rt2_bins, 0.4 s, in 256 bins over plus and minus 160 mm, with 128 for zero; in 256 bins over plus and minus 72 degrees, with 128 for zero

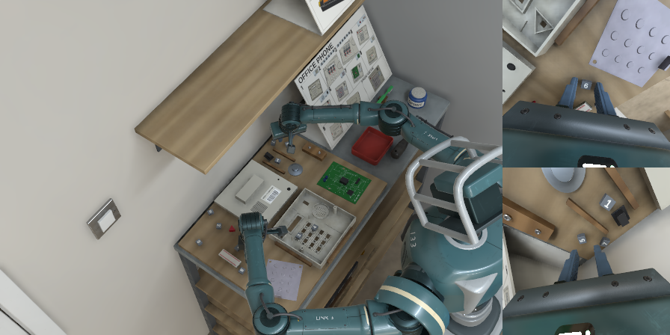R 682 -197 69, 27 -21 -94, 62 79 0, 29. L 513 209 40, 1 0 -100, -55 83 0, 32. Base. Camera -26 770 1639, 38 -42 -82, -81 -59 -8

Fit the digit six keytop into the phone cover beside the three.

0 128 128 128 128 128 128 188 128 128 128 128 128 128 222 128 128 128
